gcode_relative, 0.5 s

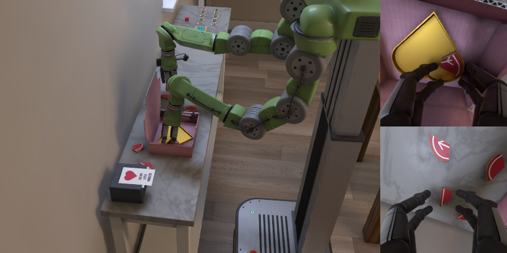R 575 -285 68, 0 0 -100, -39 92 0, 48, tips 18 -32 147, 18 32 146, -18 32 147, -18 -32 146. L 539 36 28, 20 2 -98, -12 99 0, 56, tips 18 54 146, 18 -19 149, -18 -6 146, -18 40 147. Base. Camera 321 1313 1154, 8 -77 -64, -100 -10 0

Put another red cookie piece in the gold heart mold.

T1 G91 G1 X-2.0 Y2.2 Z-13.0 A0.0 B0.0 C0.0 S48.6
T2 G91 G1 X0.0 Y1.3 Z32.2 A0.0 B0.0 C-1.0 S56.8
T2 M100 (thumb) 0.0 -15.5 0.3
T2 M100 (index) 0.0 -14.0 -1.5
T2 M100 (middle) 0.0 -26.4 0.8
T2 M100 (ring) 0.0 -5.6 0.1
